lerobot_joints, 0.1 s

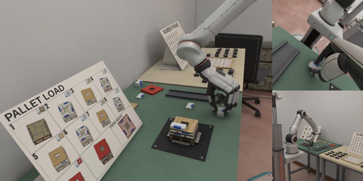R joints -10 28 106 -25 100 156, 446 70 28, 0 1 -100, -100 -1 0, 9, tips 22 45 178, 22 88 179, 9 62 105, -14 57 93, -30 55 85. Torso joints 479. Base. Camera 419 871 483, 41 -81 -42, -90 -42 -9
{"j1.pos": -10.0, "j2.pos": 27.9, "j3.pos": 105.6, "j4.pos": -24.9, "j5.pos": 99.7, "j6.pos": 155.9, "grip.pos": 7, "thumb_x.pos": 21.6, "thumb_y.pos": 44.5, "thumb_z.pos": 177.6, "index_x.pos": 21.9, "index_y.pos": 88.1, "index_z.pos": 179.2, "middle_x.pos": 9.0, "middle_y.pos": 61.8, "middle_z.pos": 105.3, "ring_x.pos": -13.7, "ring_y.pos": 56.8, "ring_z.pos": 93.4, "little_x.pos": -29.9, "little_y.pos": 55.1, "little_z.pos": 84.8, "t1.pos": 479.1, "forward.pos": 0.0, "left.pos": 0.0, "turn_left.pos": 0.0}

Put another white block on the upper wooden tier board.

{"j1.pos": -10.0, "j2.pos": 27.9, "j3.pos": 105.6, "j4.pos": -24.9, "j5.pos": 99.7, "j6.pos": 155.8, "grip.pos": 0, "thumb_x.pos": 21.6, "thumb_y.pos": 52.5, "thumb_z.pos": 174.0, "index_x.pos": 22.9, "index_y.pos": 80.6, "index_z.pos": 175.6, "middle_x.pos": 9.0, "middle_y.pos": 61.3, "middle_z.pos": 101.4, "ring_x.pos": -13.7, "ring_y.pos": 57.3, "ring_z.pos": 89.9, "little_x.pos": -29.4, "little_y.pos": 55.6, "little_z.pos": 81.2, "t1.pos": 479.0, "forward.pos": 0.1, "left.pos": 0.1, "turn_left.pos": 0.0}
